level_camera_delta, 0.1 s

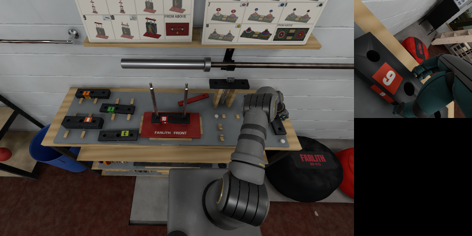R 550 754 482, 0 100 0, 100 0 -1, 49, tips 12 9 105, 19 69 105, 4 71 105. Base. Head 0 57. Camera 787, 0 84 54, 100 0 0

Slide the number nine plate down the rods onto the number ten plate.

R492458500500496500485t504542486i498472493m499484497
